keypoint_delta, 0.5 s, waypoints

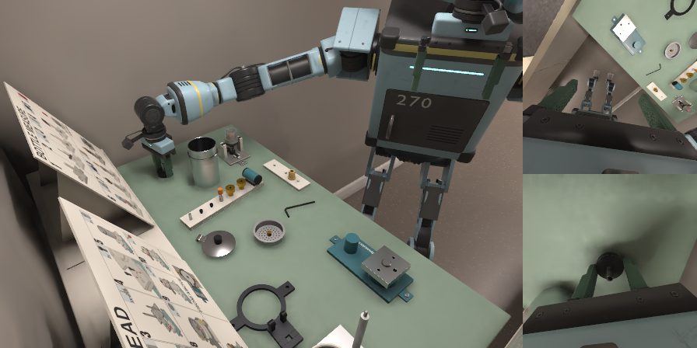R -330 649 885, 1 100 1, -75 0 66, 47. L 343 266 603, 0 100 0, -93 0 37, 110. Camera 666, -2 61 80, 100 3 0

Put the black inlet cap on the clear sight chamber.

R511446505494499508504499492
